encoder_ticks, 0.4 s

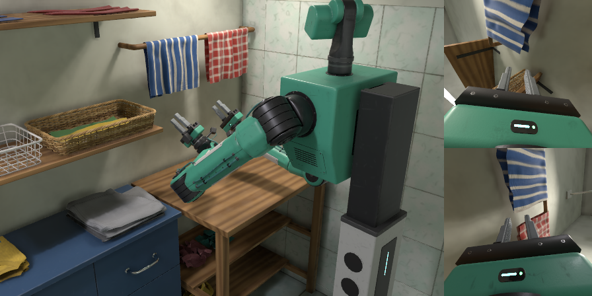R joints 22 -6 -4 78 -28 33 -68, 756 -105 329, 71 29 64, -65 -8 76, 30. L joints 45 18 -68 79 -82 -85 23, 729 143 328, 70 34 62, 65 6 -76, 30. Torso joints 729. Base. Camera -685 1104 894, 70 -60 -38, -65 -76 0
2302,1975,1999,2935,1726,2423,1269,30,2561,2257,1272,2943,1117,1084,2311,30,729,0,0,2048

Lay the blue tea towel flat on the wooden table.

2371,1949,2032,2827,1737,2511,1221,30,2600,2231,1270,2844,1089,1088,2385,30,730,0,0,2048
